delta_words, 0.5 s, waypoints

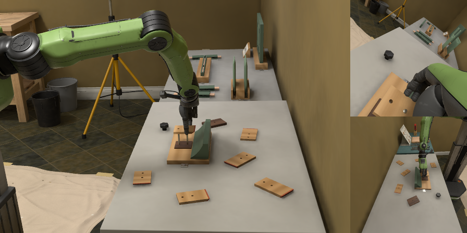R 7 683 1614, 0 100 0, 7 0 100, 52, tips 15 11 124, 24 78 125, 6 77 125, -10 42 56. Base. Camera 771, -2 37 93, 100 5 0

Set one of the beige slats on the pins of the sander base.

R down 50 tipaway 0 close 14t500509500i500496500m501497500r500499501 B500500500
